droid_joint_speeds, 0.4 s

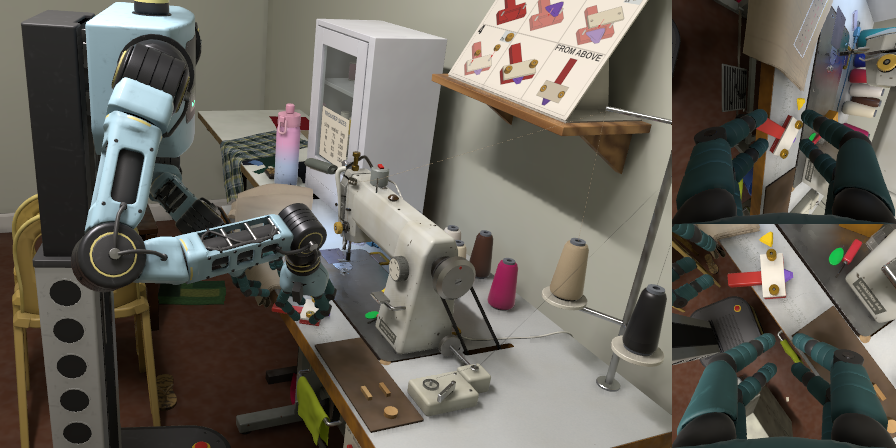R joints -20 37 -6 123 49 -77 44, 340 -203 96, 15 39 -91, 93 -36 0, 17, tips 19 -16 131, 19 17 131, -19 16 131, -19 -16 131. L joints -10 -6 -69 89 -57 -95 -89, 278 -35 71, 63 32 -70, 64 28 71, 34, tips 19 25 131, 19 -25 131, -19 -26 131, -19 25 131. Torso joints 788. Base. Camera 178 -1288 738, 17 90 -39, 99 -15 8

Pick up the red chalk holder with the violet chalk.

[0.00, 0.00, 0.00, 0.00, 0.00, 0.00, 0.00, 0.85, 0.000, 0.000, 0.000, 0.000, 0.000, 0.000, 0.000, 0.000, 0.000, 0.000, 0.000, 0.000, 0.51, -0.01, 0.54, 0.06, 1.66, -0.18, 0.91, 0.69, 0.000, 0.000, 0.000, 0.000, 0.000, 0.000, 0.000, 0.000, 0.000, 0.000, 0.000, 0.000, 0.000, 0.000, 0.000, 0.000]
